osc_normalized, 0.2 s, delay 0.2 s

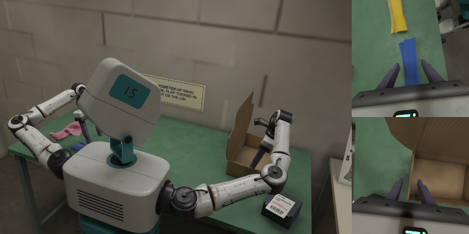R 524 -414 121, 3 27 -96, 99 -12 0, 49. L 408 372 99, -1 -24 -97, -100 5 0, 75. Camera -617 -439 901, 83 31 -47, 37 -93 5

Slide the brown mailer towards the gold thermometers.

[0.001, 0.006, -0.058, 0.000, 0.000, 0.000, 0.24, 0.000, 0.000, 0.000, 0.000, 0.000, 0.000, -0.17]
